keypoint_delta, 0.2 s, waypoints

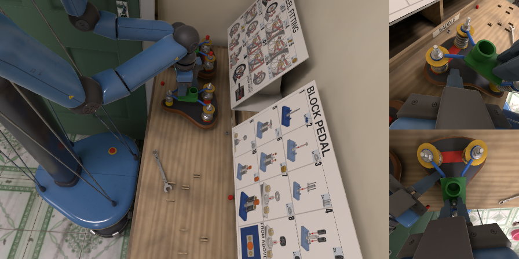R 33 735 611, 0 100 0, 9 0 -100, 17. L 91 799 659, 35 68 -65, -88 1 -47, 0. Base. Camera 865, 9 85 52, 99 -11 0

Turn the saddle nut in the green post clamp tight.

R501500500483500494519500507 L500503499494502499502502503 B500500500
